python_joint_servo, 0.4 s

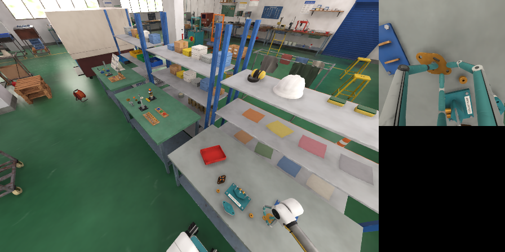R joints 71 49 -89 109 73 -81 -70, 540 -214 905, 0 0 -100, -66 75 0, 27, tips 0 -18 197, 18 10 198, -18 10 198. Torso joints 459. Base. Camera 36 49 1987, 50 50 -71, 71 -71 -1
arm.servo_j([1.247, 0.854, -1.561, 1.906, 1.282, -1.421, -1.218])
arm.gripper.move(0.027)
arm.move_thumb(0.000, -0.018, 0.197)
arm.move_index(0.018, 0.010, 0.198)
arm.move_middle(-0.018, 0.010, 0.198)
torso.move(0.459)
base.move(0.000, 0.000, 0.000)

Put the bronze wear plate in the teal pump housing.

arm.servo_j([1.239, 0.840, -1.484, 1.782, 1.311, -1.457, -0.373])
arm.gripper.move(0.041)
arm.move_thumb(0.000, 0.016, 0.182)
arm.move_index(-0.028, -0.016, 0.172)
arm.move_middle(0.029, -0.017, 0.172)
torso.move(0.458)
